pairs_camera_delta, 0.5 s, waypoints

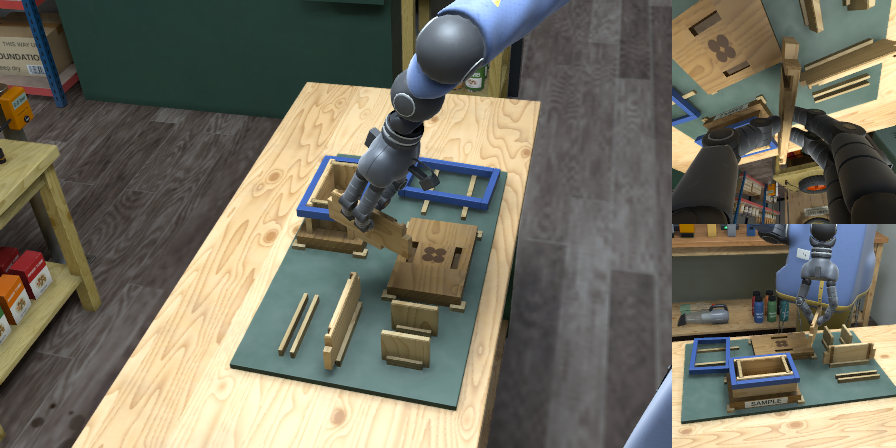R 54 -21 1313, -23 62 75, -68 45 -58, 6, tips 0 -13 176, 15 14 178, -15 15 177. Base. Camera 993, -7 -78 -62

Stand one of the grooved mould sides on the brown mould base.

position x=+46 y=-14 z=+31 rotation rx=+2.5 ry=+30.1 rz=+23.2 grip=-6 thumb thumb_x=+0 thumb_y=+25 thumb_z=-13 index index_x=+0 index_y=-20 index_z=-9 middle middle_x=+0 middle_y=-21 middle_z=-9 | base forward=-1 left=+1 turn_left=+0.0
